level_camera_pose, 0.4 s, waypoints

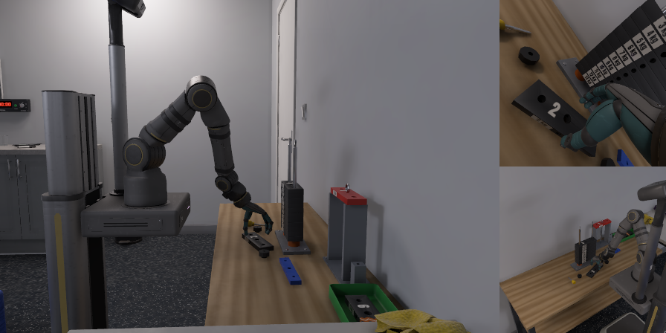R 25 392 1293, 1 100 -4, 97 0 24, 63, tips 13 2 104, 20 77 105, 5 77 105. Base. Camera 438, 0 13 99, 100 0 0
R506598573501600496597500524063t500500500i500500500m500500500 B500500500

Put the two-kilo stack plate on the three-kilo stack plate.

R506606573501600497597499524040t500514500i500489500m500487500
